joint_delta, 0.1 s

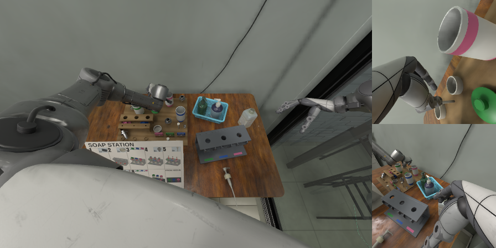R joints 42 53 -37 84 105 -72 -11, 619 -262 300, -47 33 -82, 67 73 -10, 104, tips 9 -10 133, 25 112 135, 6 113 135, -11 113 131. L joints 48 46 -98 65 20 -65 85, 658 508 90, -19 59 -79, -93 -36 -4, 8, tips 16 -34 134, 17 -67 135, 7 -48 80, -11 -44 72. Torso joints 913. Base. Head 22 58. Camera 121 25 847, 49 20 -85, 37 -93 0

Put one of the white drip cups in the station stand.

R500500500499500500500500t500500500i500500500m500500500r500500500 L492484499470497515502500t500501500i500499500m500500499r500500500 B500500500
